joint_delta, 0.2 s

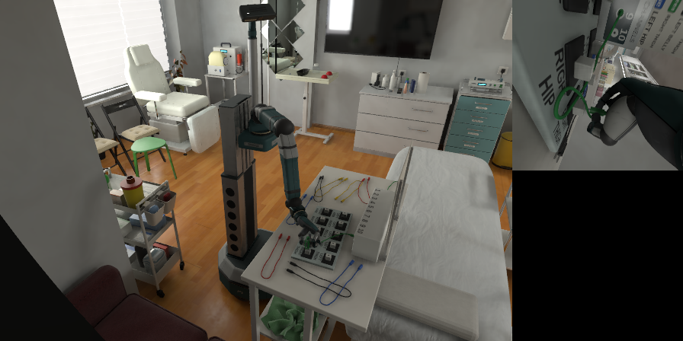R joints 48 77 85 -57 -64, 507 -540 907, 6 -89 -46, 98 -2 18, 1, tips 18 35 106, 19 57 107, 6 45 62. Torso joints 798. Base. Camera 770 -1611 1915, -37 79 -49, 91 41 -3

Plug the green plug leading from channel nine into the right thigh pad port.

R501505497499499499t502516491i502485491m500500500
